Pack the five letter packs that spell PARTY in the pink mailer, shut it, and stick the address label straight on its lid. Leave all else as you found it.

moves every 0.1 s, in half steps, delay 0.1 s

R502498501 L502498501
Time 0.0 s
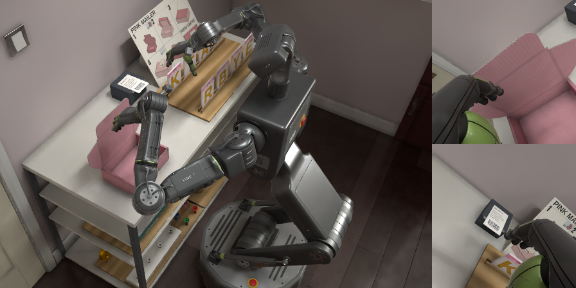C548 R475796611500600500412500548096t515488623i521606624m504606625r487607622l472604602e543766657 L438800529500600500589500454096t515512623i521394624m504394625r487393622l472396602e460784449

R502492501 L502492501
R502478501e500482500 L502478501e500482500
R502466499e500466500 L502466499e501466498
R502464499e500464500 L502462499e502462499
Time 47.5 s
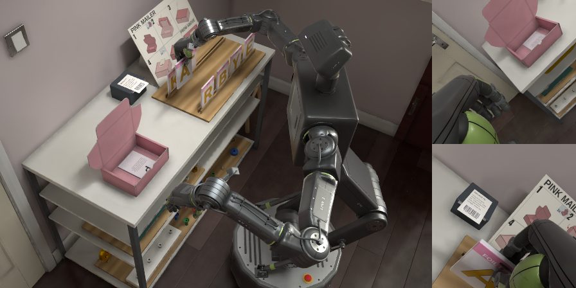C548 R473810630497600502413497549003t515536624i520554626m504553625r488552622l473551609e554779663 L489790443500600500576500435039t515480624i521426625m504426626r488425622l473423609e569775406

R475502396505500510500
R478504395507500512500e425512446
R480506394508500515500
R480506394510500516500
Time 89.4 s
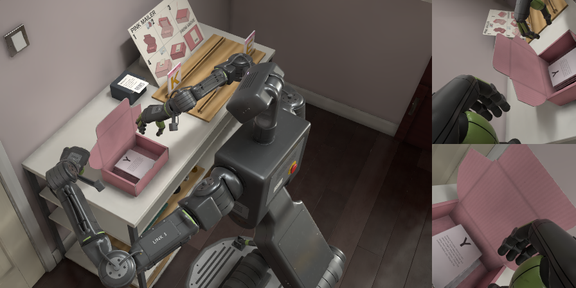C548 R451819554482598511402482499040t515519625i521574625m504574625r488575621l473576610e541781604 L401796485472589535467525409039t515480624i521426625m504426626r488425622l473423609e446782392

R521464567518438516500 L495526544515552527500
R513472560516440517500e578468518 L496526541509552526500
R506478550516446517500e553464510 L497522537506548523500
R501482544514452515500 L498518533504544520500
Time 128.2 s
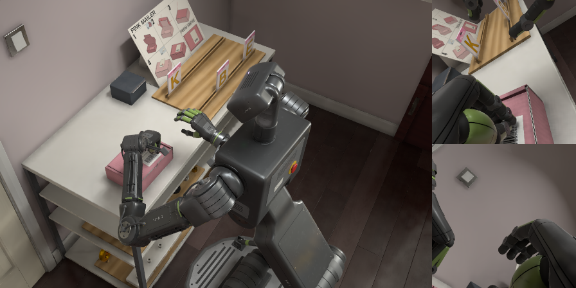C548 R477821558424542549462409519045t515517624i521576625m504577625r487577622l472579609e581832581 L452845545503599514473514405000t514452622i524450625m503450625r487449622l473447609e448824446

L502502499t504484493i496511495
L496488499
L469486518t504488495i500510496m501504498
L446492534t502497498i501506498m501502499
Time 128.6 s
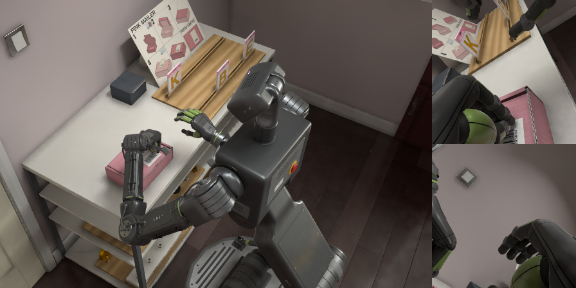C548 R477821558424542549462409519045t515517624i521576625m504577625r487577622l472579609e581832581 L449844547502599514473514405000t513452622i521449626m503450625r487449622l473447609e447823447

L459508525t501504500i501502499m501500500
L485516508i500501500
L501502498
L496488499m499499501
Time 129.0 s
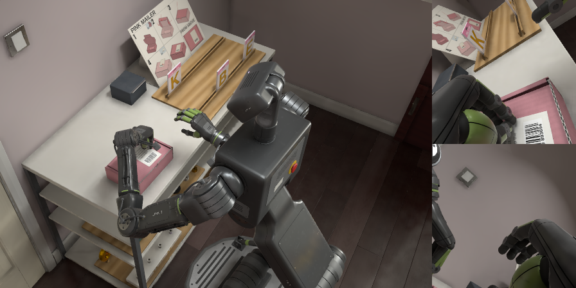C548 R477821558424542549462409519045t515517624i521576625m504577625r487577622l472579609e581832581 L444845550503599514473514405000t514455622i523449626m504450625r487449622l473447609e447821451

L470488516m499499501
L446494532
L459508525
L487514509
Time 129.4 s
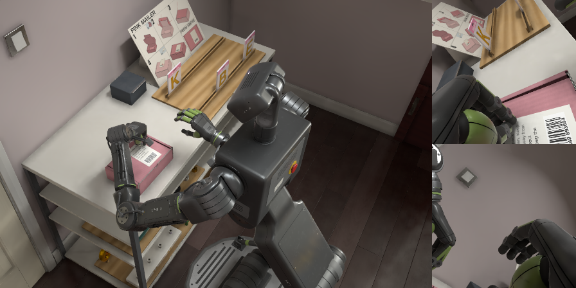C548 R477821558424542549462409519045t515517624i521576625m504577625r487577622l472579609e581832581 L436844555503599514473514405000t513456622i523449626m503450625r487449622l473447609e445818456

L501502496
L497492489
L476490457
L457494428
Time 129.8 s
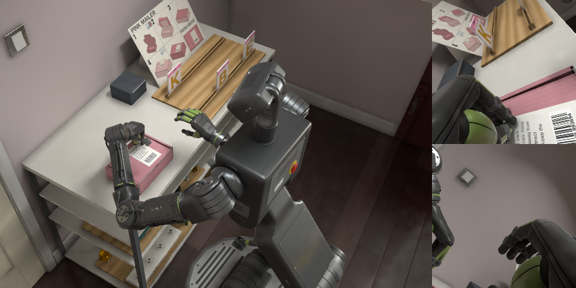C548 R477821558424542549462409519045t515517624i521576625m504577625r487577622l472579609e581832581 L435844554503599514473514405000t513456622i523449626m503449626r487449622l473447609e445818456

L468508442
L492516479m501501499
L503502497
L507492496
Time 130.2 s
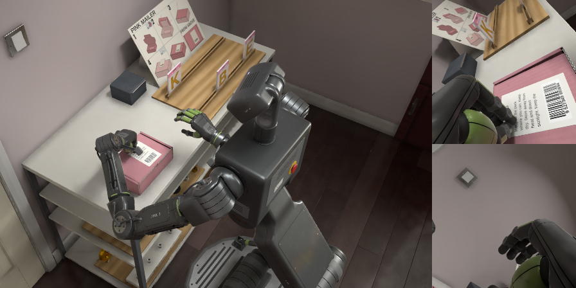C548 R477821558424542549462409519045t515517624i521576625m504577625r487577622l472579609e581832581 L429844544502599514473515405000t513456622i523449626m503449625r487449622l473447609e444818447

L533490481
L557494465
L544508472
L516516488
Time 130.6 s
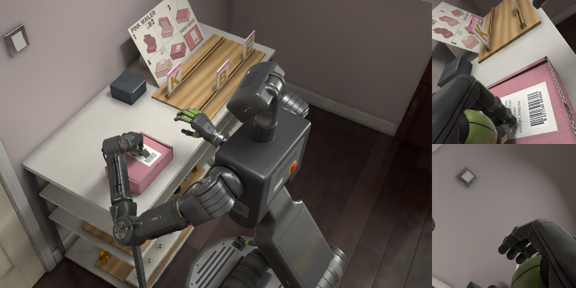C548 R477821558424542549462409519045t515517624i521576625m504577625r487577622l472579609e581832581 L437844539502599514473514405000t513456622i523449626m504449625r487449622l473447609e445821441

L502502499
L505490497t501500500
L531488480
L554494466
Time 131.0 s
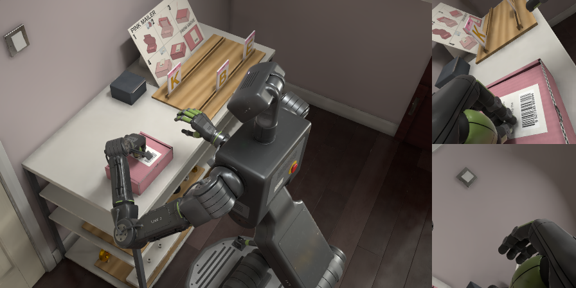C548 R477821559424542549462409519045t515517624i521576625m504577625r487577622l472579609e581832581 L440844538503599514473514405000t513456622i523449626m504449625r487449622l473447609e446821439

L542508471
L518516489
L502504499
L500482500m500501500
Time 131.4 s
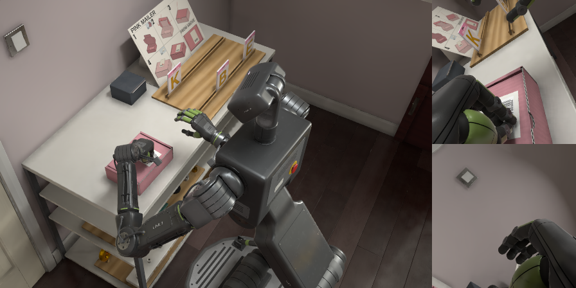C548 R477821558424542549462409519045t515517624i521576625m504577625r487577622l472579609e581832581 L446845534502599514473514405000t513456622i523449626m504450625r487449622l473447609e447823435

L496454499498496499500t501501501i500499500m500499500r500499500l500499500
L491432495498492499500t501507501i500495500m500495500r500494500l500495500
L484432491498482499500t501511501i500490501m500492500r500492500l499492500
R502498499 L477438487496472501500t501510501i499491500m500492500r500492500l499492500
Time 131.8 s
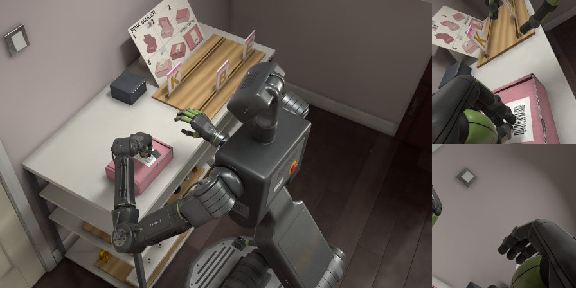C548 R477821558424542549462409519045t515517624i521576625m504577625r487577622l472579609e581832581 L444833534502599513480513403001t514462623i523445626m504445625r487444621l473443609e444819436

L473442485496468501500t500509501i499491500m500492500r500492500l500494500
L472440487496468499500t500507501i499493499m500493500r500493500l500493500
L472442487494470498500t500507501i500493500m500493500r500493500l500492500
L475446486494472498500l500494500
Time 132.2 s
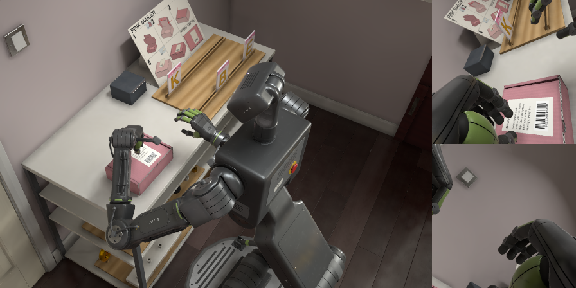C548 R477821558424542549462409519045t515517624i521576625m504577625r487577622l472579609e581832581 L437821531500600510504510401021t514471624i522435626m504436625r487435621l472434609e440813437

L486466492498482501500i500498500
L497486497t501500500
L502496499500498500500
Li499500500
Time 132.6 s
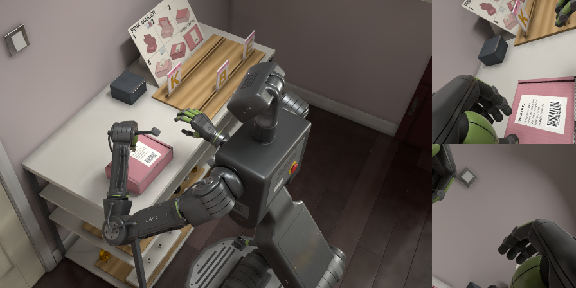C548 R477821558424542549462409519045t515517624i521576625m504577625r487577622l472579609e581832581 L435816529499600508513509401025t515473624i522433626m504434625r487433621l472431609e438811438

hold
hold
hold
hold
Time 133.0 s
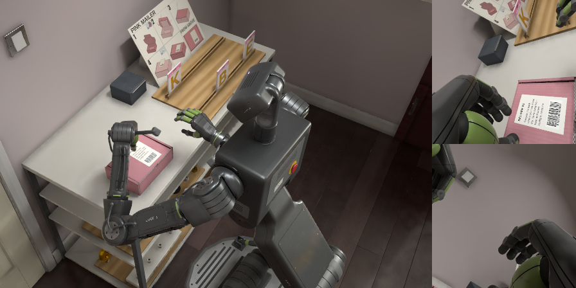C548 R477821558424542549462409519045t515517624i521576625m504577625r487577622l472579609e581832581 L435817529499600508513508401025t515473624i521433626m504434625r487433621l472431609e438811438

hold
hold
hold
hold
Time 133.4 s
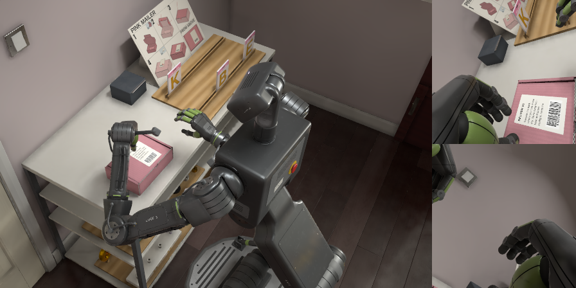C548 R477821558424542549462409519045t515517624i521576625m504577625r487577622l472579609e581832581 L435817529499600508513508401025t515473624i521433626m504434625r487433621l472431609e438811438

done
